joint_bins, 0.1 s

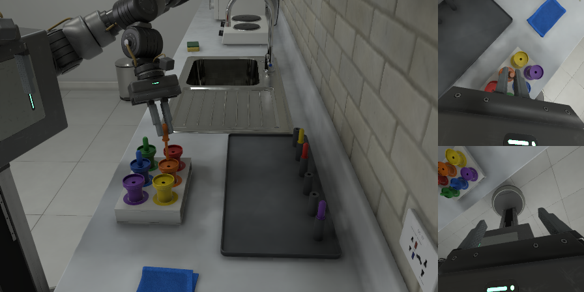R joints 146 22 -84 126 -74 57 -154, 296 -113 342, 0 0 -100, 0 -100 0, 110. L joints 121 39 -99 138 -63 -4 152, 461 145 188, 41 -34 -85, -64 -77 0, 13. Torso joints 717. Base. Camera 909 -556 606, -35 80 -49, 92 40 -2

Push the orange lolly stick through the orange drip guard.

128 128 128 128 128 128 128 255 125 128 127 129 128 124 128 23 128 128 128 128
